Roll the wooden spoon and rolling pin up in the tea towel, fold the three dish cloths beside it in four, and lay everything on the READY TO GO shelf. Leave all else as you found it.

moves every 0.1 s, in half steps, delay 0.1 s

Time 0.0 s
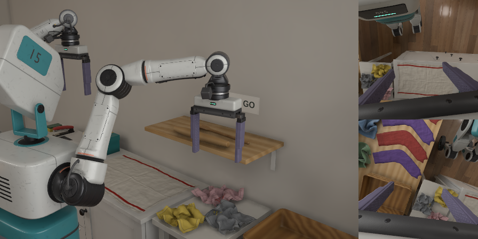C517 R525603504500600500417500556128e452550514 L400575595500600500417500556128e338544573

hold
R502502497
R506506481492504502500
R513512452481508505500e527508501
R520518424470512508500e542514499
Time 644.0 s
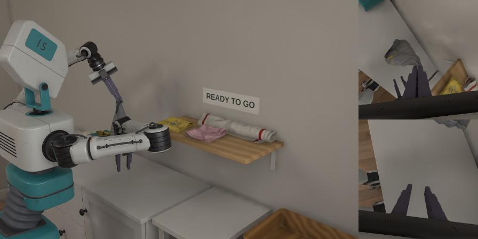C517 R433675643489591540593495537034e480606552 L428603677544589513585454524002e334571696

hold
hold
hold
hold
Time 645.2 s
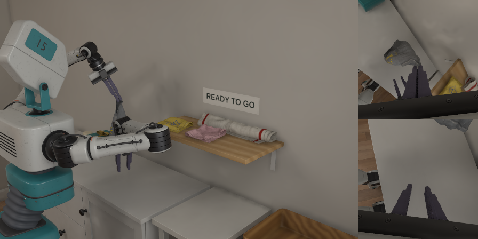C517 R433675643489591540593495537034e480606552 L428603677544589513585454524002e334571696

hold
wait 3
L500512496
L500524493499500502500
L499540490498500503500
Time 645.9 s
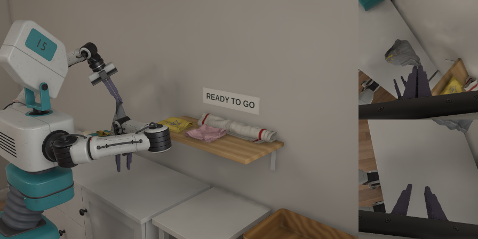C517 R433675643489591540593495537034e480606552 L428605676544589513585454524002e334572696

L495552488495502504500
L494560487494502506500
L492566491496502507500
L492566498496500507500
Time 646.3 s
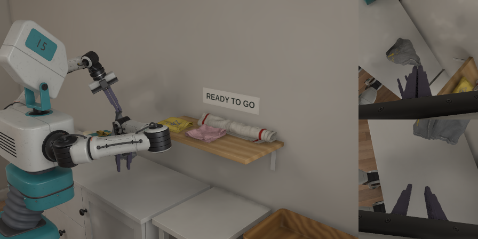C517 R433675643489591540593495537034e480606552 L427616674541591510587458525002e335575698

L489562503494500506500
L480560514493500505500
L473558524494500503500
L463556532494500503500e455530523
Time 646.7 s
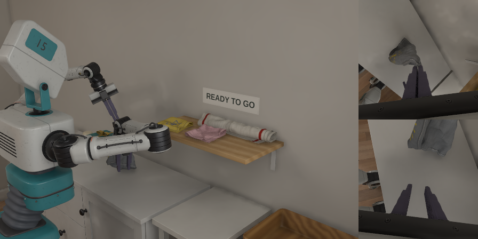C517 R433675643489591540593495537034e480606552 L424630676537593506589462526002e333582702

L459554536494500503500
L456554537493500505500
L458554538493498505500
L460554537495498504500
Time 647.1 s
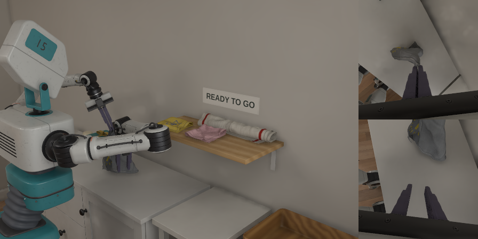C517 R433675643489591540593495537034e480606552 L415642683535594502590466528002e323589707

L464552535495500504500
L467552534495498504500
L467554534494498503500
L466552536494498503500
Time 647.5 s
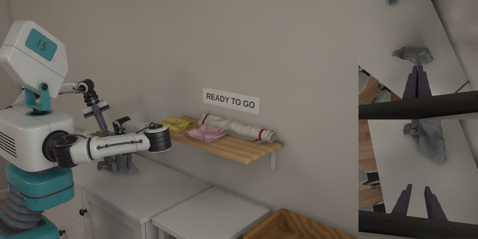C517 R433675643489591540593495537034e480606552 L407654691532595498590470530002e314597710

L468550537495498504500
L468550537495498504500
L468550537495498504500
L467550538494498503500
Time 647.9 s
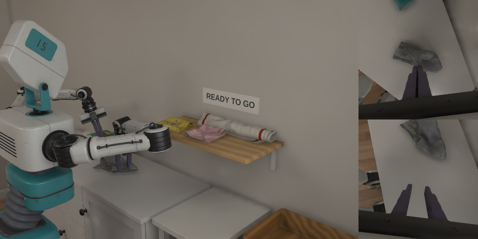C517 R433675643489591540593495537034e480606552 L400665699530595494591474533002e306604711

L466550540495498504500
L466550540495498504500
L466548540496498502500
L464546539496498502500e473512494
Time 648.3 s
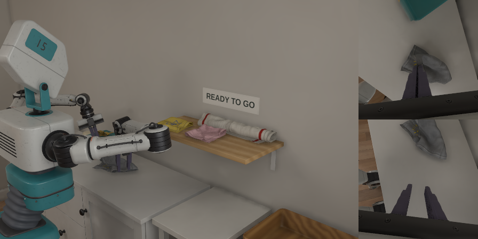C517 R433675643489591540593495537034e480606552 L392676708527596490591478535002e300610710

L464546539498496503500
L469540535498496503500
L470536532498498503500
L477526524498498503500
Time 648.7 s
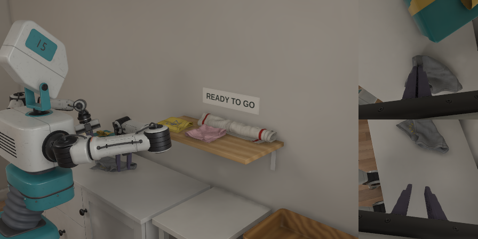C517 R433675643489591540593495537034e480606552 L385686716526596489591480538002e295613709

L486518517
L493510508
L497504501500500500500
L500500500
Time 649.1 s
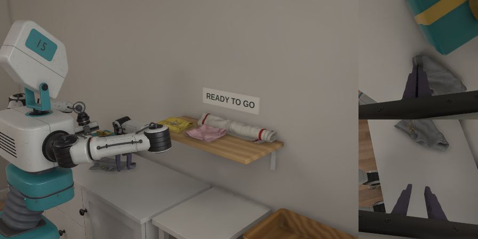C517 R433675643489591540593495537034e480606552 L382689719525596488590482538002e294614709

hold
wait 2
R493500512498498499500
R484500528497498498500
R478500543496498495500e489480567
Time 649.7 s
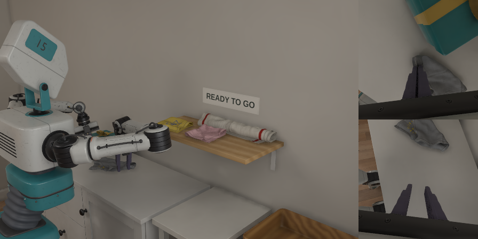C517 R433675644489591540592495538034e480606553 L382689719525596488590482538002e294614709

R472500553494496494500e482478584
R469498558492494493500
R468500560492496493500
R469502558495496493500
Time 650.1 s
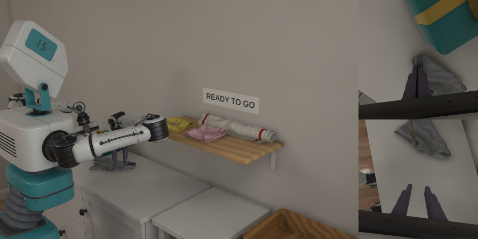C517 R427675655491593535591493541034e476602571 L382689719525596488590482538002e294614709

R469504558496494495500
R468508560498494496500
R469510558498496496500
R476508546498496496500
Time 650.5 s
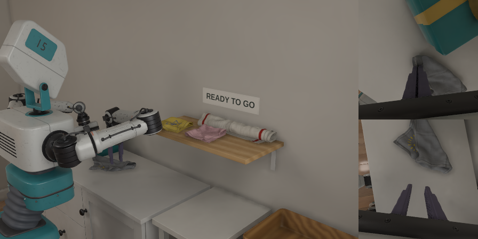C517 R420676668494595531589491545034e469602588 L382689719525596488591482538002e294614709

R486506533
R493504517
R497500505
hold
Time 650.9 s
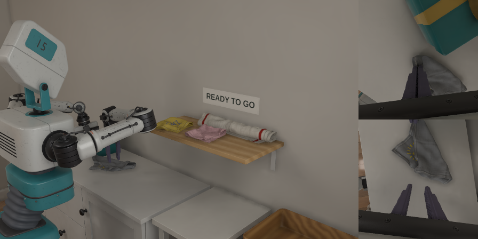C517 R417678676495596529588491547034e464603596 L382689719525596488591482538002e294614709

hold
R497506510500494500500
R489514519499490502500
R483522530499484502500
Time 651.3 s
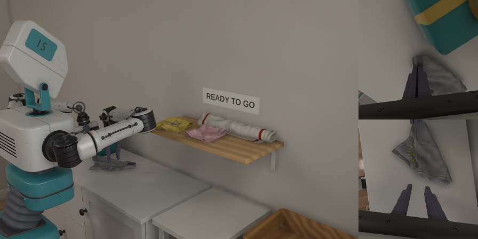C517 R416678677494595529587491549034e464604596 L382689719525596488590482538002e294614709

R479526536499480502500
R477528540498480503500
R477526540500480504500
R481522533501482503500
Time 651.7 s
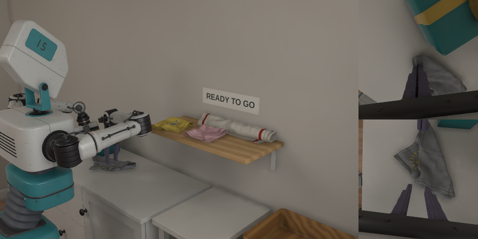C517 R411684685488596526579494561034e459609603 L382689719525596488590482538002e294614709

R487516523501488503500
R493508512502494501500
R498502503
hold
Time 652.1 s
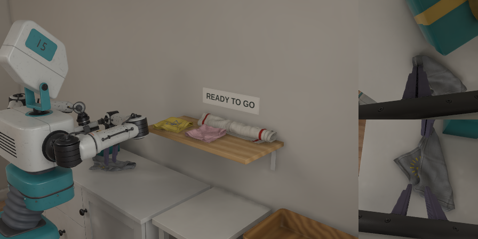C517 R409687689484595525574494567034e456613607 L382689719525596488591482538002e294614709

hold
R495500501500506500500
R485500503499512502500
R475498504501518503500
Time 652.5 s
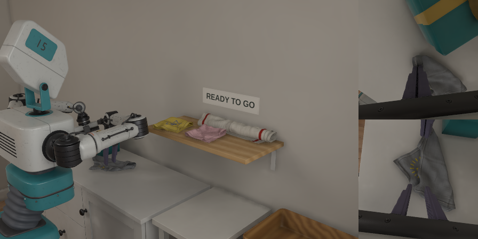C517 R408687689485595526576494565034e456613607 L383689719525596488590482538002e294614709

R469498505503524502500
R464500507502528504500
R459500507502532504500
R462498506502534504500
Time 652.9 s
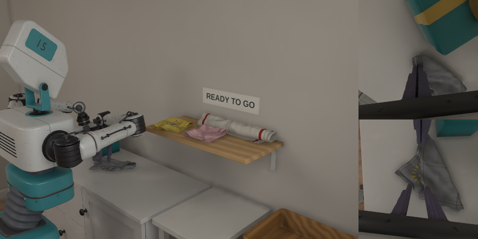C517 R401687691488595530587496549034e453612609 L382689719525596488590482538002e294614709

R463498504502536504500e474482517
R468500504504536505500
R468500504504534505500
R470498504502534504500
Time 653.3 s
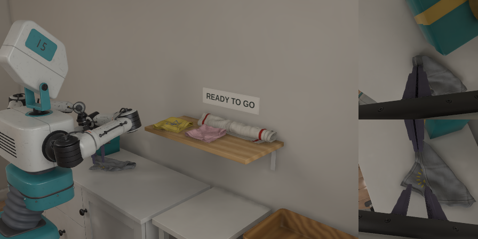C517 R393687692494594535597497524034e447609613 L382689719525596488590482538002e294614709

R475500504502534504500
R478506501502528504500
R479514500501518503500
R480530498501508503500
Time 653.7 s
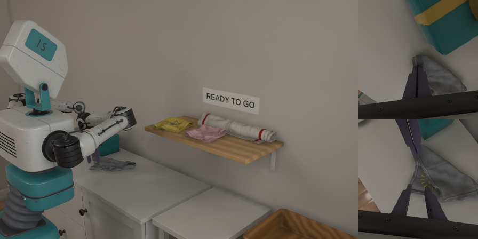C517 R388687692500593537600499502034e442608617 L382689719525596488590482538002e294614709

R484544500
R489540499500500500500
R493528500
R497514501
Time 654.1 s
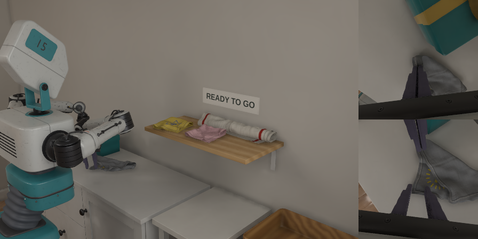C517 R385695692500593537600500500034e439612619 L382689719525596488590482538002e294614709

R500504500
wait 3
R500502500
R500506500
R500508500
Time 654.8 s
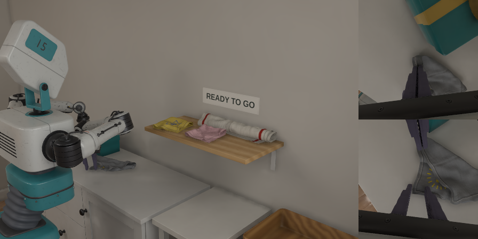C517 R384697692500593537600500500034e438613619 L382689719525596488590482538002e294614709

R500508500
R500506500
R500508500
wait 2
R500508500500500500497
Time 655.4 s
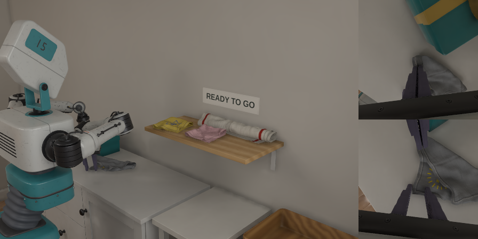C517 R384698692500593538600500500034e438614619 L382689719525596488590481538002e294614709

hold
hold
hold
R500506500
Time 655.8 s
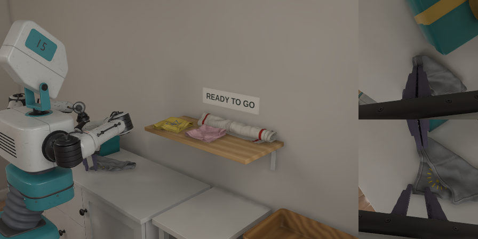C517 R384698692501593538600499500032e438613619 L382689719525596488590481538002e294614709

R498506499499500502497
hold
R498508499499500502497
hold
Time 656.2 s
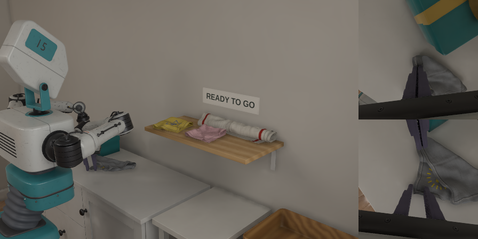C517 R385698693501593538600499500026e438613619 L382689719525596488590482538002e294614709

R498508499499500502497
hold
R498508499499500502497
hold
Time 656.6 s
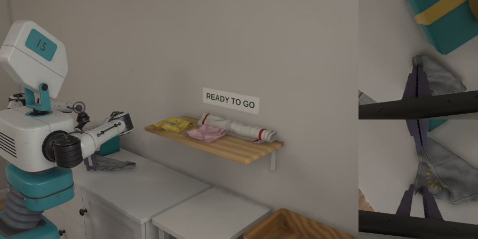C517 R385698693500593538600500500021e438613619 L382689719525596488590481538002e294614709

R497508498499500502497
hold
R497508498497500501497
hold
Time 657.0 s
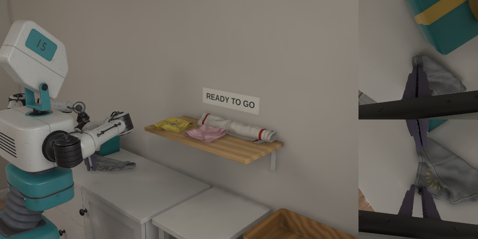C517 R385698693500593538600500500015e438613619 L382689719525596488590481538002e294614709

R498508499499500502497
hold
R499508497499500502497
hold
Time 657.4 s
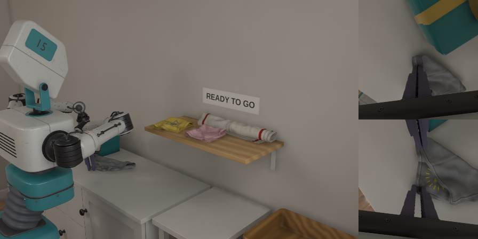C517 R385698693500593538600500500009e438614619 L382689719525596488590481538002e294614709

R497508498500500500497
hold
R498510499497500501497
R499510497
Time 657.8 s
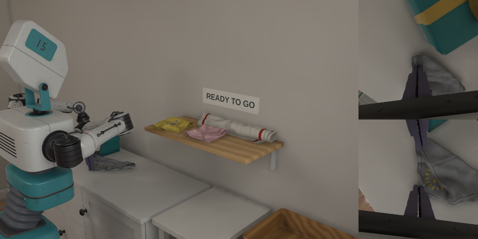C517 R384698693500592538600500500002e438613619 L382689719525596488590481538002e294614709

hold
R499508497
hold
R499510497500500500507
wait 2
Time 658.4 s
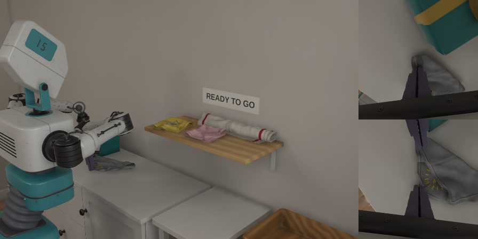C517 R384698693500592538600500500002e438614619 L382689719525596488590481538002e294614709

R499510497497500501500
R499510497497500501507
hold
hold
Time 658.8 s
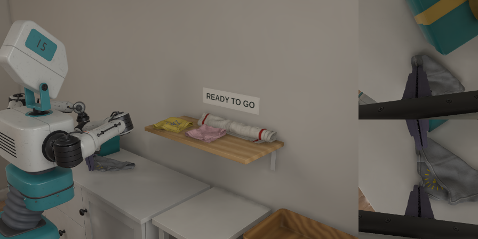C517 R384698693500592538600500500002e438614619 L382689719525596488590481538002e294614709

hold
hold
R499510497497500501504
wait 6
R503500495498498499500 L500494500
R507490488497496501500 L498488499497498501500
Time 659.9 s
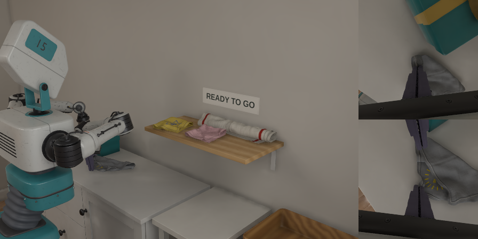C517 R384698692500593538600500500002e438614619 L382689719525596488590482538002e294614709

R513474485497492501500 L497480498497496501500
R520460481496490500500 L497472498499494502500
R525450480497486498500 L498462496499490502500
R529446477496480495500 L497458494499486502500
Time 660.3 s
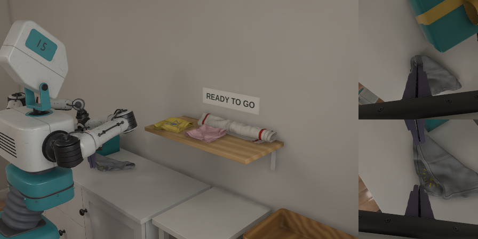C517 R388691689498594535600500506002e442610617 L382684719524596488589483542002e293613708

R532444477497476494500 L500454493501486503500
R533444478497476494500 L501454489501486503500
R537444480497478494500 L503452486501484503500
R536444481497478494500 L504450484501484503500
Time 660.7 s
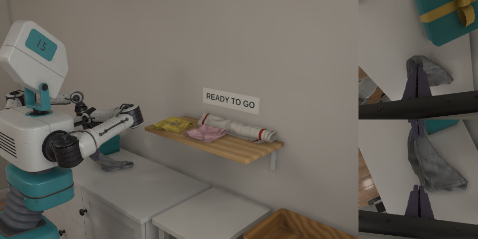C517 R395679684496594533597496523002e450603610 L382674717524597491584484552002e292610708

R536446481497478494500 L504448484501484503500e501476498
R536444481497476494500 L504448484499484502500
R534442480495476493500 L505448482499486502500
R531442481495478493500 L504448484501486503500
